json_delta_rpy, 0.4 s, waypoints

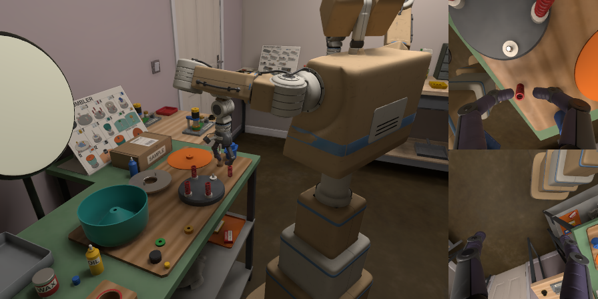R 317 -351 1156, 0 0 -100, 0 100 0, 126, tips 0 -74 146, 0 74 147. L 364 233 930, 0 1 -100, 100 3 0, 28, tips 0 23 130, 0 -22 130. Base. Camera -452 829 1495, 72 -53 -45, -60 -80 -1

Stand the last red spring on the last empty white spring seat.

{"right": {"position": {"x": -0.5, "y": 0.0, "z": 0.3}, "rotation": {"roll": -0.1, "pitch": 0.0, "yaw": 0.0}}, "left": {"position": {"x": -7.1, "y": -28.8, "z": -7.1}, "rotation": {"roll": -0.2, "pitch": 0.2, "yaw": 1.2}, "thumb": {"thumb_x": 0.0, "thumb_y": -0.5, "thumb_z": -0.1}, "index": {"index_x": 0.0, "index_y": 0.5, "index_z": -0.1}}}
